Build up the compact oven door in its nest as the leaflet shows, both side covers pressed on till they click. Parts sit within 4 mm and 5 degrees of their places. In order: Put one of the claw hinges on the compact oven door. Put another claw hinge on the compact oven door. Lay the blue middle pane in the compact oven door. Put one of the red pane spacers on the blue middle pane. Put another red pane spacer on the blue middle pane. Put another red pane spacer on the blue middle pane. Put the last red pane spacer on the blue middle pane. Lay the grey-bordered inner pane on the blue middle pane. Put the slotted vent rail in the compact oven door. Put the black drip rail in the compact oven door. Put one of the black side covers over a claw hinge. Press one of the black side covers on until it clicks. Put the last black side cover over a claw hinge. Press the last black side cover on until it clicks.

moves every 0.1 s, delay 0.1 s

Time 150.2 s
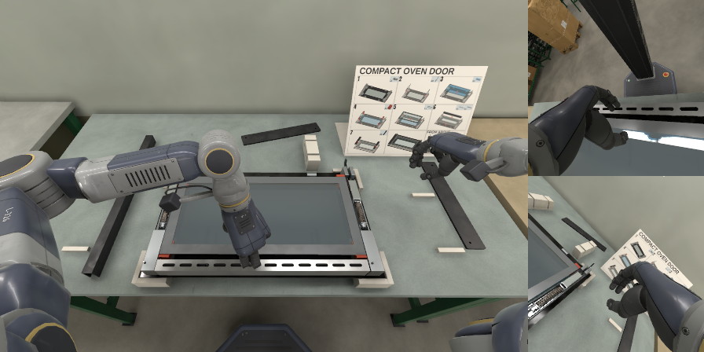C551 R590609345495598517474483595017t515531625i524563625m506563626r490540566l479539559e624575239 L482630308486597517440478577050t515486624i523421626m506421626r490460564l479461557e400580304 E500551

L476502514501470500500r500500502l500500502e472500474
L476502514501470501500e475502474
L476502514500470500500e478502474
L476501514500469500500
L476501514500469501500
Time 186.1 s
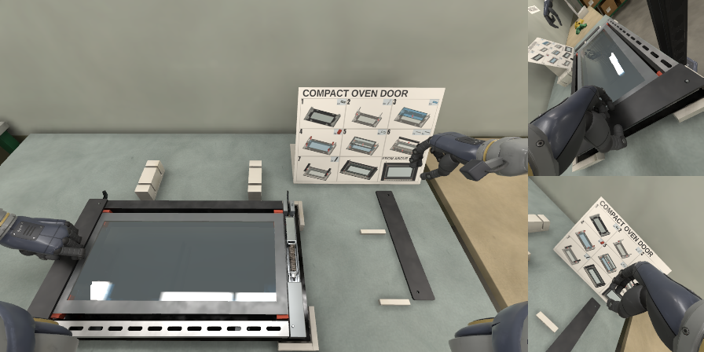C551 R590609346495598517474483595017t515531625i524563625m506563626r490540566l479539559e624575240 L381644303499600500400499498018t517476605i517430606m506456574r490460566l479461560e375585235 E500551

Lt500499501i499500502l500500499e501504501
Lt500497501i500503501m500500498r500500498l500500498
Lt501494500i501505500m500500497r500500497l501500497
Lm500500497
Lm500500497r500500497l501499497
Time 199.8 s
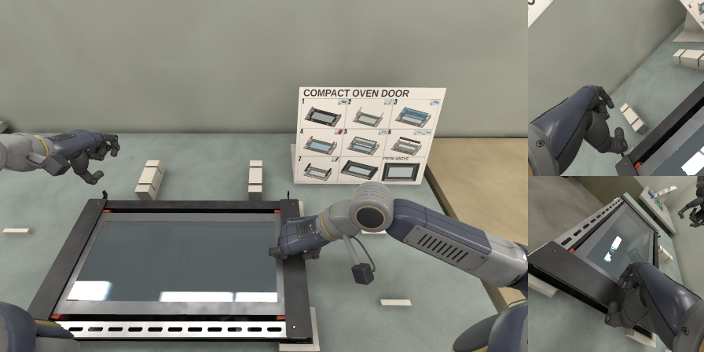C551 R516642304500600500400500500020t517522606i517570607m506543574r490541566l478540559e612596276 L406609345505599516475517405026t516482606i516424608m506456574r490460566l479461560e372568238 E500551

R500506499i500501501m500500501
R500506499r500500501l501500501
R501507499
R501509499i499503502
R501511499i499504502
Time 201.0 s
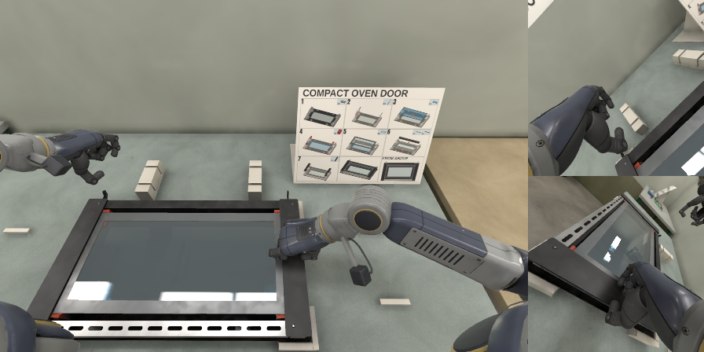C551 R515644305500600501400500500018t516524604i517569605m506544574r490540566l479539559e612597276 L406609346505599516475517405026t516482606i516424608m506456574r490460566l479461560e371568239 E500551

R500512499m500500497
R500507499t500502501i500498501m500500499l501500500e500499501
R501499499t500496503i499504503m500500502r500500502l500500502
R502491499t499493503i498508503m500500504
R502482499t499491503i498509503r500500502
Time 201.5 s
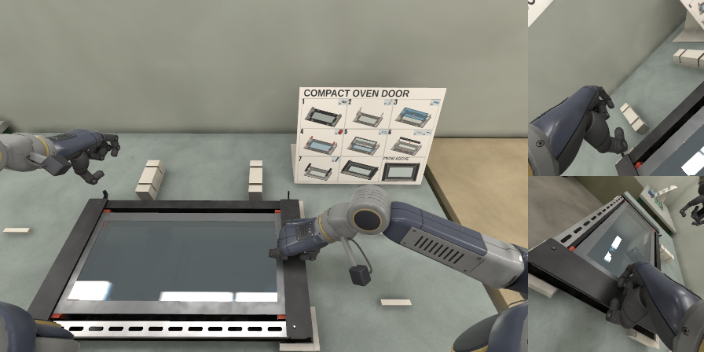C551 R516644304500600500400500500014t517526604i518567605m506544571r490540563l479539557e612596276 L406609346505599516475517405026t516482606i516424608m506456574r490460566l479461560e372568239 E500551

R501471498t499495501i499505501l500500502
R502463496t500498500r500500501
R506459490
R512458483e511479495
R517461477e516479485
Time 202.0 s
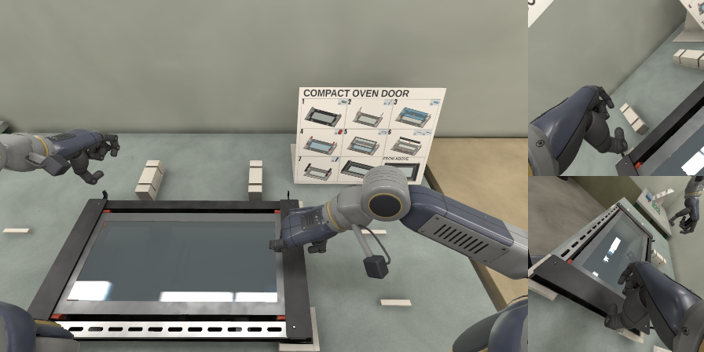C551 R518625301500600500400500500026t516518606i516575608m506544574r490540566l479539560e616588277 L406609345505599516475517405026t516482606i516424608m506456574r490460566l479461560e372568238 E500551

R520465473
R519470473
R517475476
R513482482
R508488489
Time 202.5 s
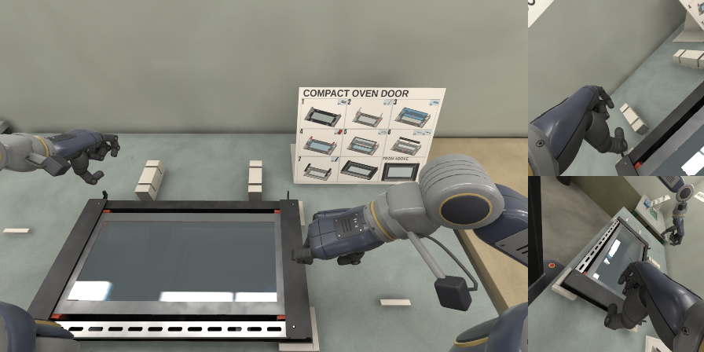C551 R527609289500600501400500500026t516518606i516575608m506544574r490540566l479539560e622582266 L406609345505599516475517405026t516482606i516424608m506456574r490460566l479461560e372568239 E500551

R504494495
hold
hold
hold
hold
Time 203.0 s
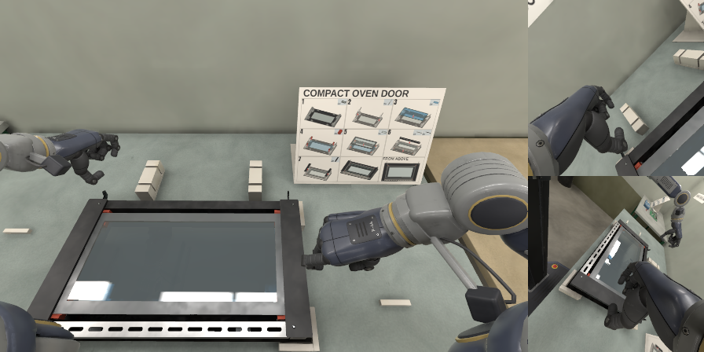C551 R528606287500600500400500500026t516518606i516575608m506544574r490540566l479539560e622581264 L406609345505599516475517405026t516482606i516424608m506456574r490460566l479461560e372568239 E500551

hold
R500500499
hold
hold
hold
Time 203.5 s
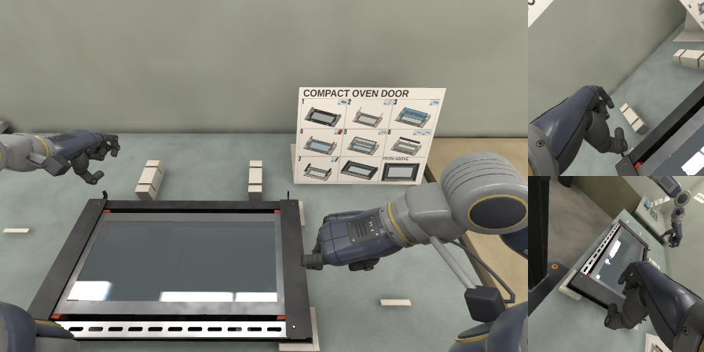C551 R528606287500600500400500500026t516518606i516575608m506544574r490540566l479539560e622581265 L406609345505599516475517405026t516482606i516424608m506456574r490460566l479461560e372568239 E500551

hold
hold
hold
R500500499
done
